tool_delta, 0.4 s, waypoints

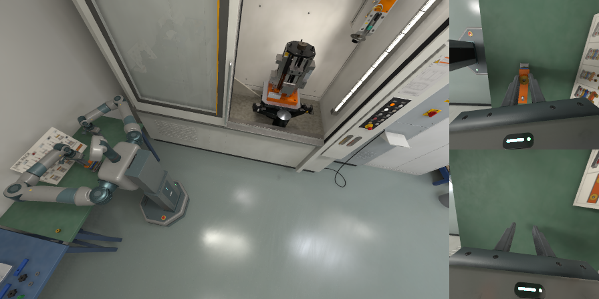R -1158 1382 942, 0 100 0, -98 0 20, 46. L -1139 1329 630, 0 100 0, -100 0 1, 24. Base. Camera 1460, 5 85 52, 100 -5 0

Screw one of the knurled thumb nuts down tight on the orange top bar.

R500500500 L499499505500500504519 B500500500
